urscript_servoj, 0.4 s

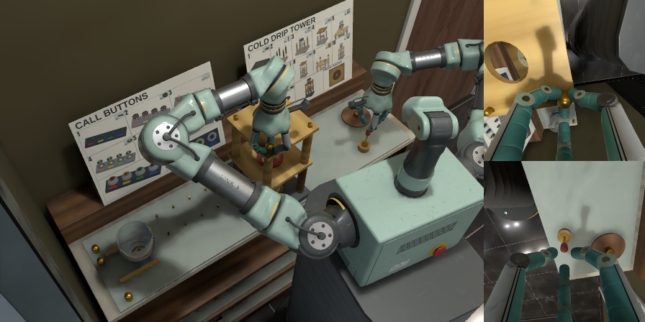R joints 103 50 -111 117 -115 91 -109, 434 -247 138, 0 0 -100, 84 -54 0, 25, tips 0 -21 146, 18 10 147, -18 10 146. L joints 128 44 -94 128 -91 111 -101, 324 175 349, -1 1 -100, -86 -51 0, 14, tips 0 15 144, 13 -6 144, -13 -8 145. Torso joints 330. Base. Camera -392 571 1345, 56 -25 -79, -41 -91 0
servoj([1.7941, 0.8785, -1.9372, 2.0490, -2.0035, 1.5934, -1.9052]) # right
rq_move(210) # right
set_thumb([0.000, -0.021, 0.146]) # right
set_index([0.018, 0.010, 0.147]) # right
set_middle([-0.018, 0.010, 0.146]) # right
servoj([2.2307, 0.7623, -1.6475, 2.2401, -1.5851, 1.9330, -1.7671]) # left
rq_move(230) # left
set_thumb([0.000, 0.015, 0.144]) # left
set_index([0.013, -0.006, 0.144]) # left
set_middle([-0.013, -0.008, 0.145]) # left
set_torso([0.330])
set_base([0.000, 0.000, 0.0000])

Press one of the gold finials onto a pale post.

servoj([1.7953, 0.8804, -1.9370, 2.0531, -2.0045, 1.5939, -1.9031]) # right
set_thumb([0.000, -0.021, 0.147]) # right
set_index([0.017, 0.010, 0.146]) # right
set_middle([-0.018, 0.011, 0.147]) # right
servoj([2.2397, 0.7615, -1.6421, 2.2349, -1.5798, 1.9405, -1.7727]) # left
rq_move(218) # left
set_thumb([0.000, -0.010, 0.129]) # left
set_index([-0.019, 0.011, 0.118]) # left
set_middle([0.020, 0.011, 0.118]) # left
set_base([0.000, 0.000, -0.0001])
